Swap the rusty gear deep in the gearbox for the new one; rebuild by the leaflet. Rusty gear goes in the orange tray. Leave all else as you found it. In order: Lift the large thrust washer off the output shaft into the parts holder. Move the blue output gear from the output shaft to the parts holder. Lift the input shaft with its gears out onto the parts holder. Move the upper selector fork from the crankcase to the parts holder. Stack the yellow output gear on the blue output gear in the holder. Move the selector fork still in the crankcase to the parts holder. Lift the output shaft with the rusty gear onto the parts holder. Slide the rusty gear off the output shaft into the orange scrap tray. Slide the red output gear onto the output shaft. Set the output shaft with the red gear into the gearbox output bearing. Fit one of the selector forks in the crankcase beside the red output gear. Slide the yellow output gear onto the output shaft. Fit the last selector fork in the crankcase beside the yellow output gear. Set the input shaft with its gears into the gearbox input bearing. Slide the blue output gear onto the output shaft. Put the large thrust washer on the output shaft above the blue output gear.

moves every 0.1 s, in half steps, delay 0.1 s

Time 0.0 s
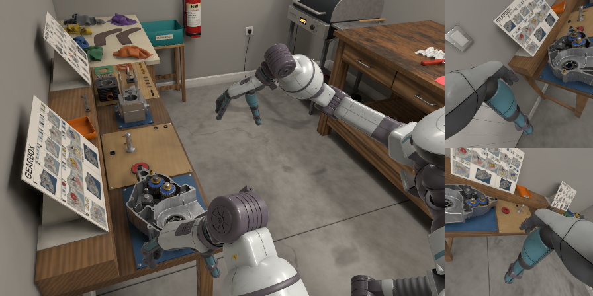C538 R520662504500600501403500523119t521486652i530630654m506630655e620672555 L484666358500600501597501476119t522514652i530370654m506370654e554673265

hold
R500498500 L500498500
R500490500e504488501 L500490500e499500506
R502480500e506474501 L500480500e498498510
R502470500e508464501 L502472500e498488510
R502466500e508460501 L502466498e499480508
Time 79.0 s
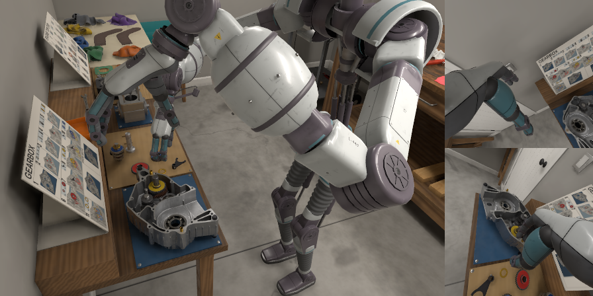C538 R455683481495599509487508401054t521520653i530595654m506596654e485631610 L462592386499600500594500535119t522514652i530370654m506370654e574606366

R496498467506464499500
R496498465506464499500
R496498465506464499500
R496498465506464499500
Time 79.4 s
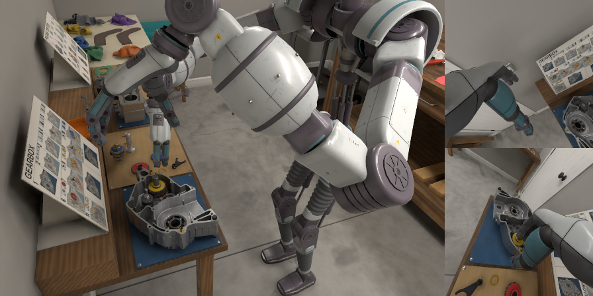C538 R454683474492599512514513402055t521520653i530595654m506596654e480629599 L462592386499600500594500535119t522514652i530370654m506370654e574606366

R496498467506464499500
R496498467506464499500
R495498469506464499500e484484440
R497500473506464499500e486482443
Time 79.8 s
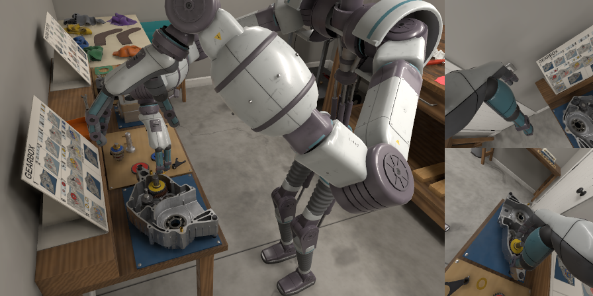C538 R453683468490599514536516408055t521520653i530595654m506596654e478628590 L462592386499600500594500535119t522514652i530370654m506370654e574606366

R498502479506464499500
R499506482506464499500
R499508482506466501500
R498508479506470501500
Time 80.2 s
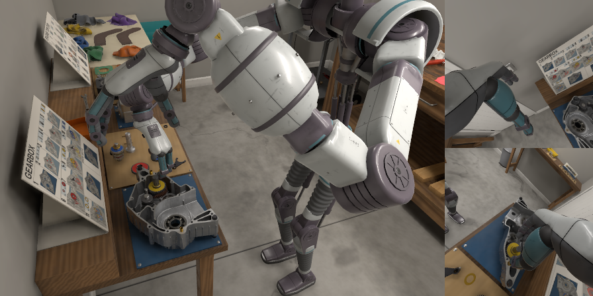C538 R452684462486598515562520424055t521520653i530595654m506596654e475625576 L462592386500600500594500535119t522514652i530370654m506370654e574606366

R496524475504480501500
R497546469
R498556477502498500500
R498546489
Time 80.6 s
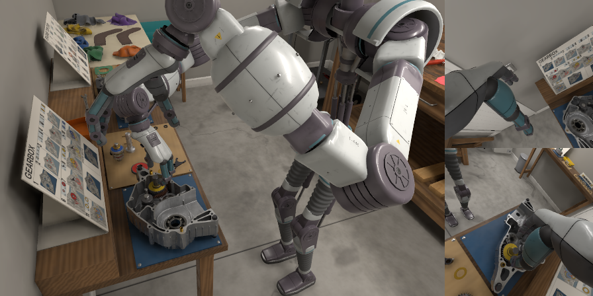C538 R452690457484598515571522433055t521520653i530595654m506596654e476628567 L462592386499600500594500535119t522514652i530370654m506370654e574606366

R498526498
hold
hold
R500500500
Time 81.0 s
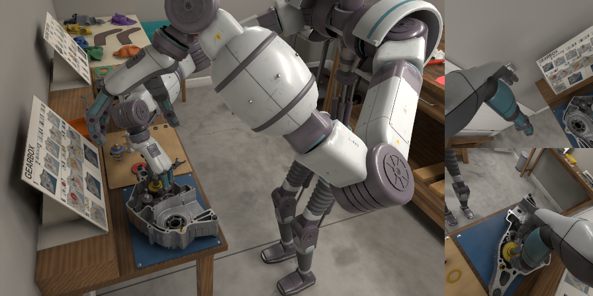C538 R451695456484597516571522433055t521520653i530595654m506596654e477629566 L462592386499600500594500535119t522514652i530370654m506370654e574606366

R500502500t500501500i500499500m500499500
R500504502m500499500
R499504506t500510499i500494499m500497499
R499506506t500502500i500498500m500498500
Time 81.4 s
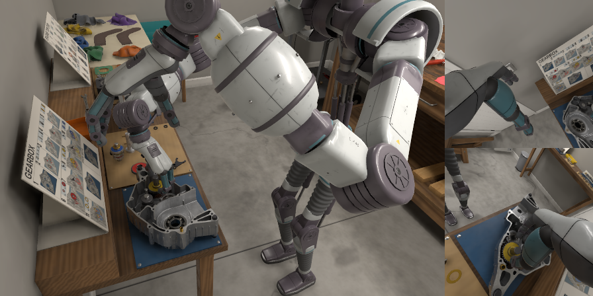C538 R451696456484597516571523433053t522521653i530594654m506595654e477629566 L462592386499600500594500535119t522514652i530370654m506370654e574606366

R499508506t500507500i500496500m500497500
R501510504t500497501i500501501m500499501
R500510502
R500510500i500502500
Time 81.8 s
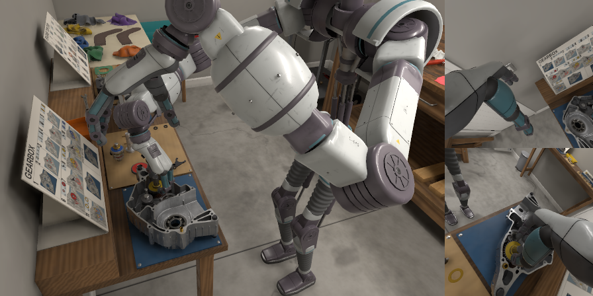C538 R451697458484597516571522433046t522526653i530591655m506592655e477630567 L462592386499600500594500535119t522514652i530370654m506370654e574606366

R500510500e498498502
R500512500
R498510500
R500510500
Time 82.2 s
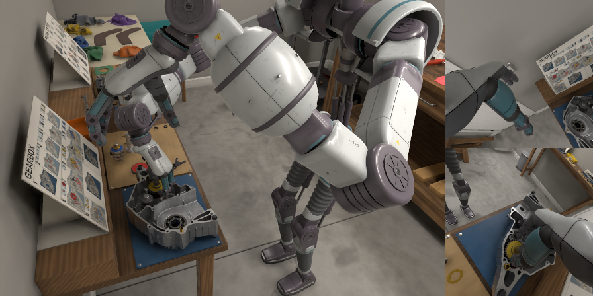C538 R451699458484597516571523433049t521523653i530593654m506592655e477630567 L462592386499600500594500535119t522514652i530370654m506370654e574606366

R500510500
R500512500
R500510500
R500510500
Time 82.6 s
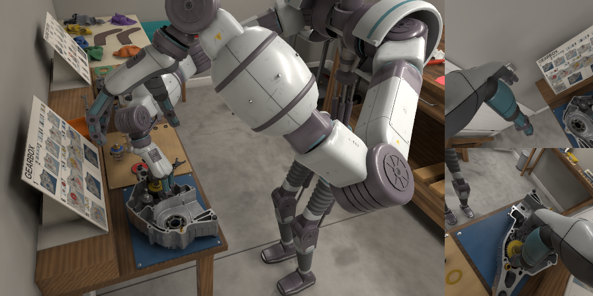C538 R451702457484597516571522433049t521523653i530593654m506592655e477631567 L462592386499600500594500535119t522514652i530370654m506370654e574606366

R500510500
R500510500
R500500500
hold
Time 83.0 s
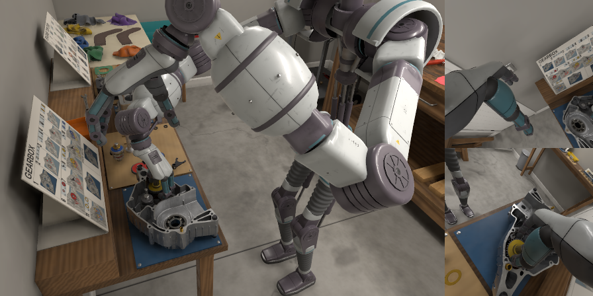C538 R451703457484597516570523433049t521523653i530593654m506592655e478632566 L462592386499600500594501535119t522514652i530370654m506370654e574606366

Rt500501500
hold
hold
hold
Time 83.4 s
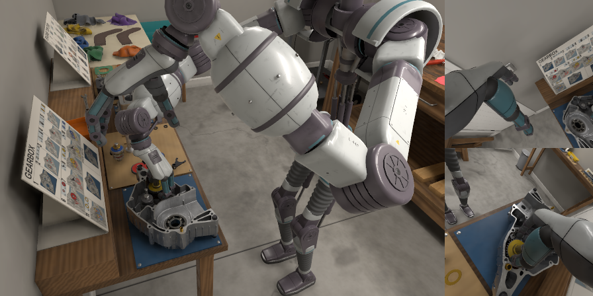C538 R451703457484597516571523433049t521523653i530593654m506592655e478632566 L462592386499600500594500535119t522514652i530370654m506370654e574606366

Rt500502500i500499500m500498500
Rt500505500i500496500m500495500
Rt500506500i500492500m500494500
Ri500495500m500494500
Rt500501500i500501500m500498500
